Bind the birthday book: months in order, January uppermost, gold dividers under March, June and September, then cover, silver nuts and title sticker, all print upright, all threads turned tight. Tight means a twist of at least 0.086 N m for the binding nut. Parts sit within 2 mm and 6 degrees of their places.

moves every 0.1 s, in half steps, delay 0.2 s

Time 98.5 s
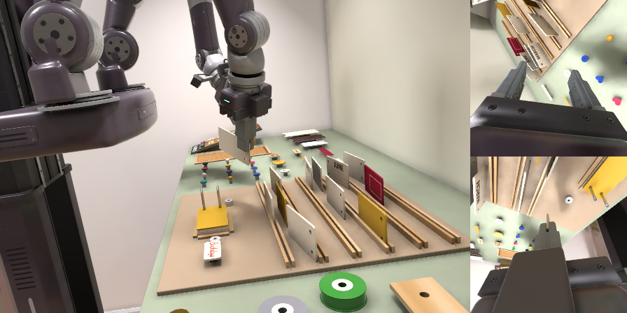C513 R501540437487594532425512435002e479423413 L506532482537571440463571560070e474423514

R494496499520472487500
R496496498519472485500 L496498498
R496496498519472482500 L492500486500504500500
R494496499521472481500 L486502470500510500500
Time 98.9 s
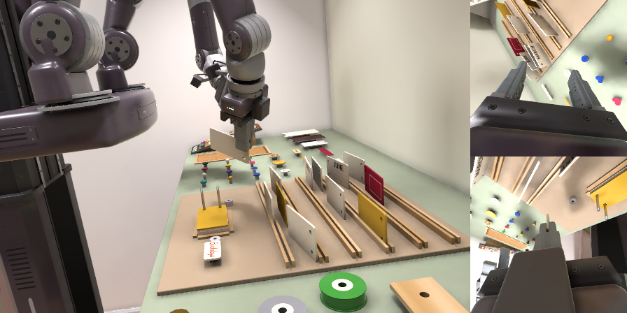C513 R500540437487589544443529424002e479425409 L506532482537571440463571560070e474423514

R497496500521474481500 L476504447502518499500
R496498498519476479500 L466506425500526497500
R496496498520476477500 L457508411499532498500
R496496498518478475500 L454508406500534500500
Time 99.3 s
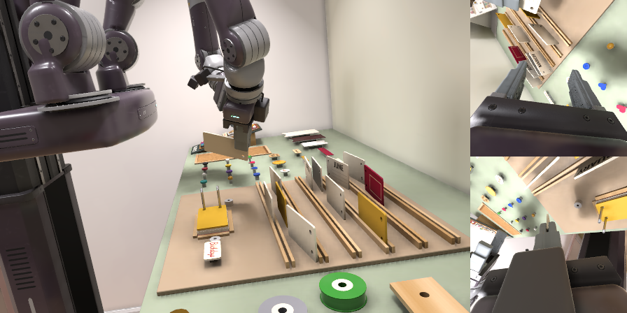C513 R500539437489583555464548420002e478428405 L503533475533571438468570563070e474423510

R496496498517478476500e494508492 L454510406501534502500e514510430
R497496500517480476500 L455508411498534501500
R497498500514484479500 L461506426498528501500
R497498500509488483500 L471504444498520501500
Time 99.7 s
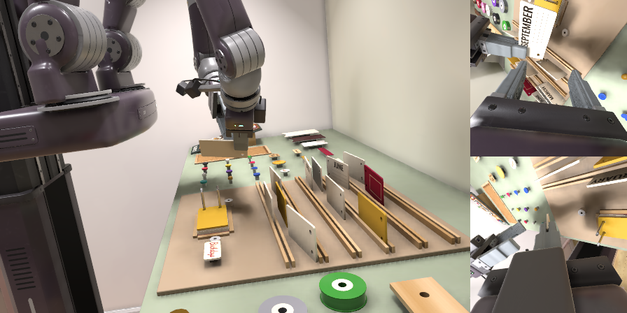C513 R499539436493575566491565425002e477432400 L493536453514571432487570570070e477426492

R497496500505494491500 L481502469498512501500
R498498501502498496500 L491500489
hold
hold
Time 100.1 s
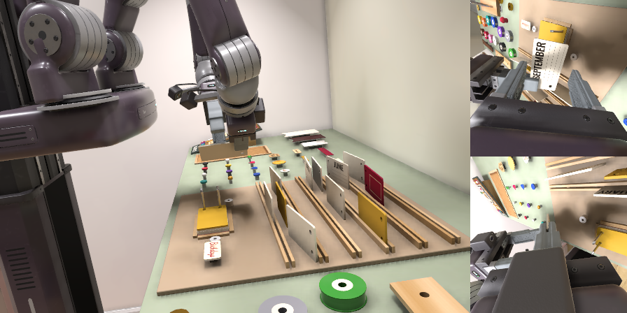C513 R499539436496571570504570429002e476433399 L488537442505571430495570571070e477427485

hold
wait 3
R497498502 L497498502
hold
hold
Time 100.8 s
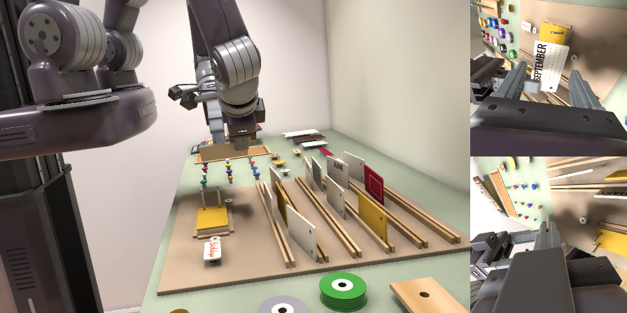C513 R499539436496571570504570429002e476433399 L488537442505571430495570571070e477427485

hold
L503504495
L508508491499502498500
L507512487
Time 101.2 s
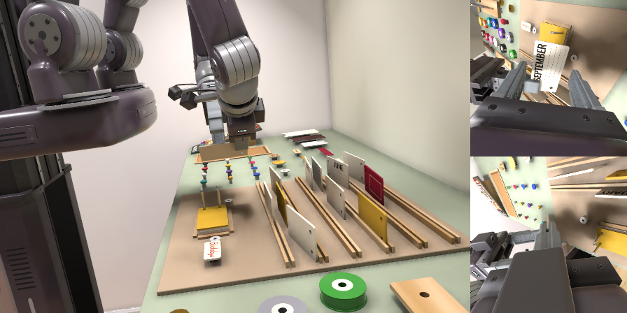C513 R499539437496571570504570429002e476433399 L488537442505571430495570571070e477427485

L505514483
L502512486
L498506491
L498502497
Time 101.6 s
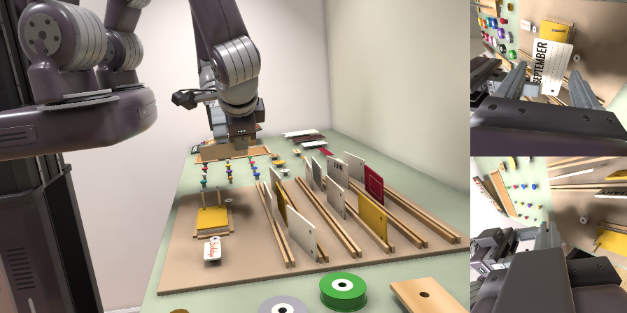C513 R499539437496571570504570429002e476433399 L490540439504571429496571571070e479430483

hold
R498498501
L498500501500500500481
hold
hold
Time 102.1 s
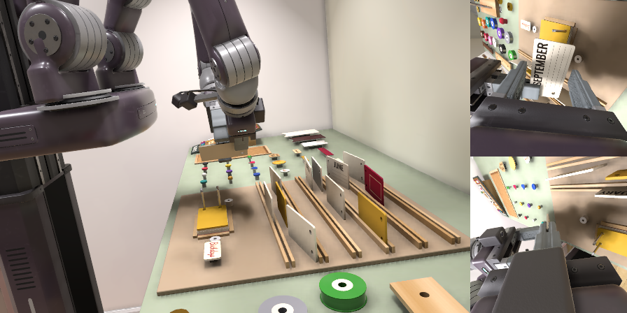C513 R499539437496571570504570429002e476433399 L490541438504571429496571571070e479431482

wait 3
R498498501500500500512
hold
hold
R497498500
